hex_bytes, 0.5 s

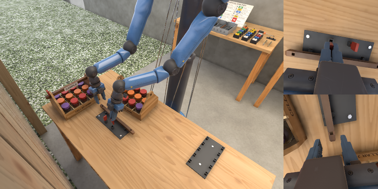R -276 847 827, 12 99 -12, -69 0 -72, 44. L -170 827 653, -24 94 -25, -73 0 69, 7. Base. Camera 1759, 1 69 72, 100 -1 0

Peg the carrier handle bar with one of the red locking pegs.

80080080080080080087C4BF6053D48207E87BDFFF800800800
